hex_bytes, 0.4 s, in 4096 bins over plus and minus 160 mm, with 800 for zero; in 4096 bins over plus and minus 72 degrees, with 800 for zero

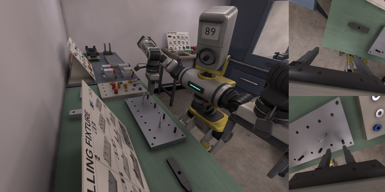R 59 379 717, 0 100 -1, -22 1 98, 38. L 285 294 245, 0 100 0, -47 0 88, 110. Base. Camera 449, 3 50 87, 100 -6 0

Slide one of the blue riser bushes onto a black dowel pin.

8CAC93801800800800A85800800800800800800000800800800
